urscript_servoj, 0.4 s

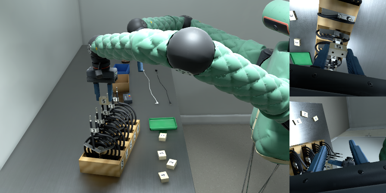R joints 104 39 -85 109 -38 50 -134, 653 79 359, -22 84 -50, -12 48 87, 52. L joints -48 145 53 99 122 -77 -44, 786 177 247, -1 -1 -100, 100 -4 -1, 40. Torso joints 569. Camera 420 1325 795, 16 -90 -42, -99 -16 -2
servoj([1.8183, 0.6764, -1.4851, 1.9061, -0.6628, 0.8695, -2.3351]) # right
rq_move(134) # right
servoj([-0.8437, 2.5323, 0.9239, 1.7228, 2.1371, -1.3362, -0.7620]) # left
rq_move(163) # left
set_torso([0.569])

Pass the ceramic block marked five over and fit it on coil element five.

servoj([-0.8416, 2.5323, 0.9252, 1.7215, 2.1397, -1.3400, -0.7629]) # left
rq_move(255) # left
